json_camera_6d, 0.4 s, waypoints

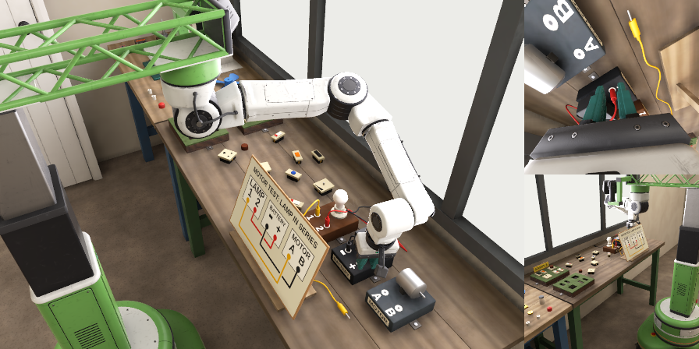R 273 231 1198, -5 60 80, -100 3 -9, 24. Base. Camera 1060, -3 -77 -64
{"arm": {"position": [0.273, 0.231, 1.198], "rotation": [0.075, 0.800, -0.595, -0.996, 0.028, -0.088], "gripper": 0.024}, "base": [0.000, 0.000, 0.000]}

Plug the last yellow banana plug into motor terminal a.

{"arm": {"position": [0.265, 0.236, 1.177], "rotation": [0.140, 0.409, -0.902, -0.989, 0.018, -0.145], "gripper": 0.038}, "base": [0.000, 0.000, 0.000]}
